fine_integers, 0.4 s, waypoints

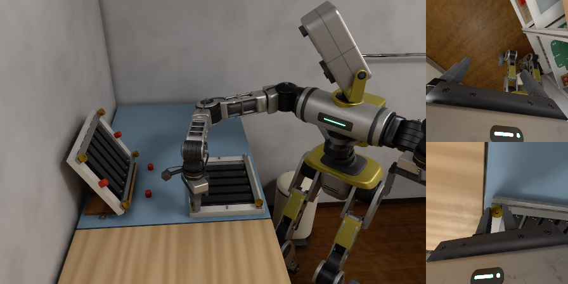R 531 -240 47, 0 0 -100, -40 -92 0, 23. L 300 300 222, 0 0 -100, -7 -100 0, 110. Base. Camera 1129 361 818, -64 -56 -53, -66 75 0
53114,-24010,4683,30745,-6376,3,2330,29990,30000,22193,31388,-1059,51,11000,0,0,0

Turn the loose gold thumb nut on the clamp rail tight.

53120,-24003,4576,24767,-19302,-9,1739,29986,30022,22224,31387,-1057,50,11000,-1,-2,0
